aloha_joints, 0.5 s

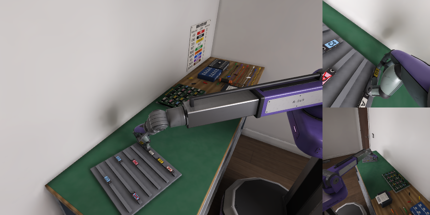R joints -31 82 250 -35 -67 66, 774 326 20, -3 -4 -100, 89 -45 0, 12, tips 18 25 104, 18 69 105, 6 35 82, -8 30 74, -18 31 66. Torso joints 674. Base. Camera 462 892 654, 30 -78 -55, -93 -37 2
[-0.536, 1.435, 0.250, -0.609, -1.164, 1.155, 0.13, 0.018, 0.025, 0.104, 0.018, 0.069, 0.105, 0.006, 0.035, 0.082, -0.008, 0.030, 0.074, -0.018, 0.031, 0.066, 0.674, 0.000, 0.000, 0.000]

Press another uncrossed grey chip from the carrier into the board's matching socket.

[-0.445, 1.464, 0.212, -0.624, -1.251, 1.267, 0.00, 0.017, 0.034, 0.102, 0.019, 0.062, 0.102, 0.006, 0.033, 0.077, -0.008, 0.030, 0.069, -0.017, 0.031, 0.063, 0.674, 0.000, 0.000, 0.000]
